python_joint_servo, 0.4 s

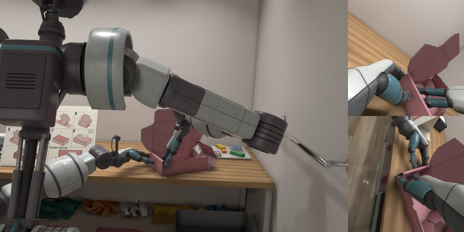R joints 34 68 -22 122 57 -76 -24, 544 -425 858, 0 -50 -87, 54 73 -42, 59, tips 90 107 107, 46 178 118, 7 194 120. L joints 32 9 -46 107 1 -34 93, 594 -261 844, 14 -94 -32, -98 -17 6, 52, tips 22 -53 151, 30 -124 155, 6 -126 155. Torso joints 475. Base. Camera -930 -379 1329, 98 1 -17, 2 -100 3
right.servo_j([0.594, 1.191, -0.381, 2.125, 0.989, -1.329, -0.415])
right.gripper.move(0.059)
right.move_thumb(0.090, 0.107, 0.107)
right.move_index(0.046, 0.178, 0.118)
right.move_middle(0.007, 0.194, 0.120)
left.servo_j([0.564, 0.150, -0.811, 1.864, 0.020, -0.592, 1.627])
left.gripper.move(0.052)
left.move_thumb(0.022, -0.053, 0.151)
left.move_index(0.030, -0.124, 0.155)
left.move_middle(0.006, -0.126, 0.155)
torso.move(0.475)
base.move(0.000, 0.000, 0.000)

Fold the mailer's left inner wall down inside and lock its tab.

right.servo_j([0.642, 1.165, -0.406, 2.080, 1.053, -1.352, -0.524])
right.gripper.move(0.055)
right.move_thumb(0.083, 0.112, 0.106)
right.move_index(0.052, 0.182, 0.110)
right.move_middle(0.007, 0.195, 0.120)
left.servo_j([0.568, 0.145, -0.813, 1.856, 0.022, -0.591, 1.626])
left.gripper.move(0.037)
left.move_thumb(0.023, -0.057, 0.149)
left.move_index(0.029, -0.120, 0.156)
left.move_middle(0.006, -0.125, 0.155)
